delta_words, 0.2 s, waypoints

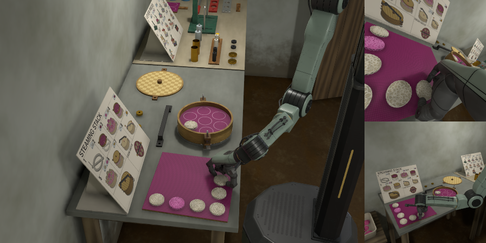R 146 1205 1235, 0 100 0, -68 0 74, 31, tips 21 21 132, 21 91 133, 8 52 83, -13 48 74. Base. Camera 1214, 0 60 80, 100 0 0

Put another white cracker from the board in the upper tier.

R up 10 away 10 cw 1 close 14t500506499i501494499m500500497r500500498 B500500499
